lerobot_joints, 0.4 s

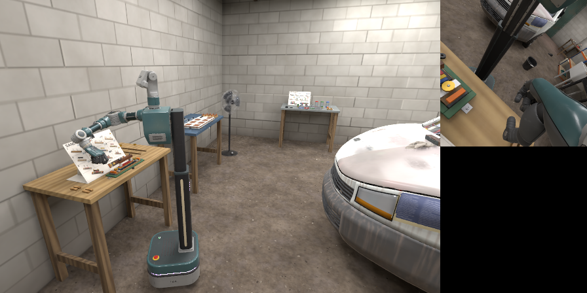R joints 83 17 -96 84 120 -88 -102, 428 45 136, 1 0 -100, -97 24 -1, 18, tips 17 24 107, 17 70 108, 6 44 74, -10 40 66, -22 39 60. Torso joints 785. Base. Camera -189 1565 768, -11 -94 -33, -99 12 0
{"j1.pos": 83.2, "j2.pos": 17.5, "j3.pos": -96.2, "j4.pos": 84.0, "j5.pos": 120.3, "j6.pos": -87.9, "j7.pos": -102.3, "grip.pos": 18, "thumb_x.pos": 16.6, "thumb_y.pos": 24.0, "thumb_z.pos": 106.5, "index_x.pos": 17.0, "index_y.pos": 69.7, "index_z.pos": 107.6, "middle_x.pos": 6.3, "middle_y.pos": 43.6, "middle_z.pos": 74.1, "ring_x.pos": -9.8, "ring_y.pos": 40.3, "ring_z.pos": 66.2, "little_x.pos": -21.7, "little_y.pos": 38.7, "little_z.pos": 59.6, "t1.pos": 785.0, "forward.pos": 0.0, "left.pos": 0.0, "turn_left.pos": 0.0}

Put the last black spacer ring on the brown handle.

{"j1.pos": 83.5, "j2.pos": 22.2, "j3.pos": -100.5, "j4.pos": 94.1, "j5.pos": 116.1, "j6.pos": -92.6, "j7.pos": -113.7, "grip.pos": 18, "thumb_x.pos": 16.5, "thumb_y.pos": 24.5, "thumb_z.pos": 106.4, "index_x.pos": 17.0, "index_y.pos": 69.7, "index_z.pos": 107.6, "middle_x.pos": 6.3, "middle_y.pos": 43.8, "middle_z.pos": 73.8, "ring_x.pos": -9.9, "ring_y.pos": 40.0, "ring_z.pos": 65.9, "little_x.pos": -21.5, "little_y.pos": 38.7, "little_z.pos": 59.7, "t1.pos": 784.7, "forward.pos": -0.1, "left.pos": -0.1, "turn_left.pos": 0.0}
